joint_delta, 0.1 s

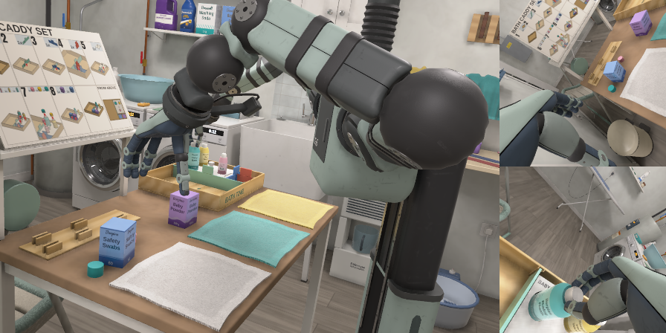R joints 149 62 -14 78 21 -2 -36, 452 -660 140, 1 -3 -100, 76 -65 3, 17, tips 12 23 105, 20 52 106, 4 52 106, -8 36 47. L joints 142 79 65 125 68 -17 -76, 409 275 285, 0 0 -100, -76 64 0, 81, tips 13 10 103, 18 -89 104, 3 -89 105, -11 -90 102. Torso joints 753. Base. Camera 309 889 480, -4 -97 -25, -99 1 12

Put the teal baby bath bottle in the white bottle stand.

R490502505498496503501485t503522493i498487496m501490496r500500500 B500500500
